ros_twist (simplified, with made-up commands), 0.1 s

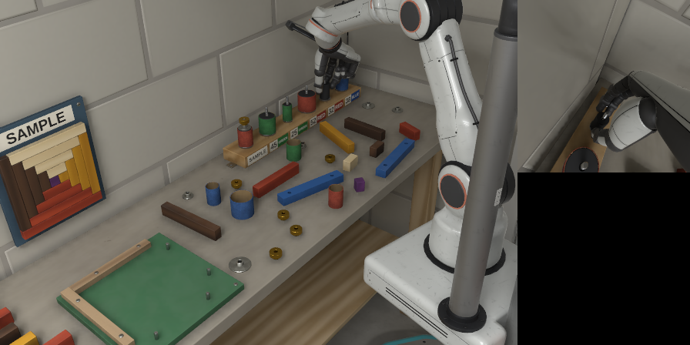R 751 -186 85, 24 6 -97, 31 -95 1, 36, tips 21 38 177, 34 95 178, 9 95 178, -14 57 94, -30 56 84. Base. Camera -517 894 832, 71 -46 -54, -57 -82 -5

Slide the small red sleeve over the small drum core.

twist: {linear: {x: 0.010, y: 0.001, z: 0.091}, angular: {x: 0.00, y: 0.00, z: 0.00}}
gripper: {position: 0.041}
thumb: {thumb_x: -0.001, thumb_y: -0.041, thumb_z: 0.000}
index: {index_x: 0.000, index_y: 0.044, index_z: 0.000}
middle: {middle_x: 0.000, middle_y: 0.039, middle_z: 0.000}
ring: {ring_x: 0.000, ring_y: 0.000, ring_z: 0.000}
little: {little_x: 0.000, little_y: 0.000, little_z: 0.000}
cmd_vel: {linear: {x: 0.000, y: 0.000}, angular: {z: 0.00}}
